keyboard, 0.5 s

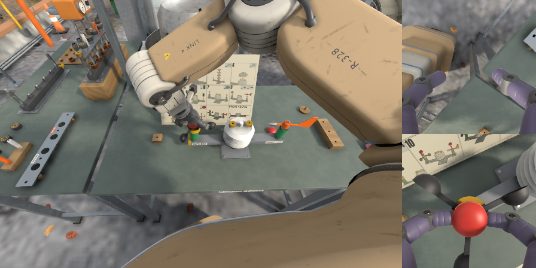R -23 448 373, 22 90 39, 88 -1 -47, 28, tips 0 -22 129, 0 23 128. L -490 346 60, 0 100 0, -67 0 74, 56, tips 0 37 146, 0 -36 146. Base. Camera 599, 0 81 59, 100 0 0

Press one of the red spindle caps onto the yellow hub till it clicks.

R> f12 x15
